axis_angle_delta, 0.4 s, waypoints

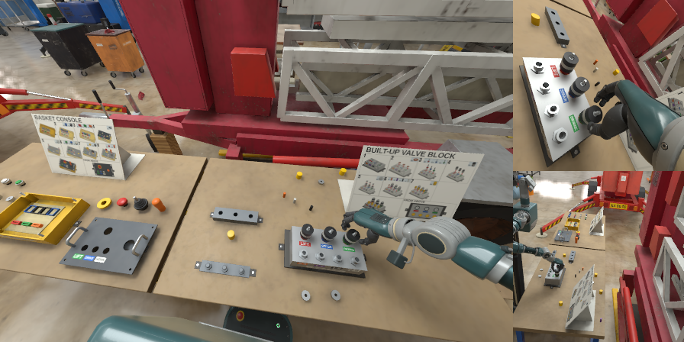R 400 -263 137, 1 0 -100, 73 68 1, 42, tips 15 18 124, 24 75 125, 6 75 126, -10 40 62, -22 40 56. Base. Camera 129 9 698, 64 13 -76, 19 -98 0

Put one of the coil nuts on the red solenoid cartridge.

position: 4.0 3.3 5.5; rotation: 0.01 0.00 -1.00 15.6; gripper: 3.3; thumb: 0.0 0.5 -0.1; index: 0.0 -0.3 0.0; middle: 0.0 -0.4 -0.1; ring: 0.0 0.0 0.4; little: 0.0 0.0 0.4
base: 0.0 0.0 0.0
